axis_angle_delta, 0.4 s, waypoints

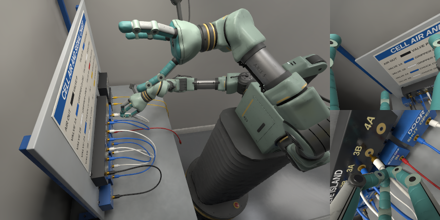R 717 -194 1071, 76 -1 -65, -65 1 -76, 0, tips 0 0 144, 6 6 149, -7 4 149. L 655 40 1535, 98 0 -17, 0 -100 0, 142, tips 0 82 147, 71 -41 147, -71 -41 147. Base. Camera 675 392 1732, -20 -64 -74, -97 21 8

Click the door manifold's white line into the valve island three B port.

right position: 0.3 0.0 0.2; rotation: -0.06 0.97 -0.23 2.2; gripper: 6.5; thumb: 0.0 3.2 -2.8; index: -4.4 -2.8 -5.4; middle: 4.5 -2.6 -5.4
left position: 0.0 0.0 0.0
base: 0.0 0.0 0.0
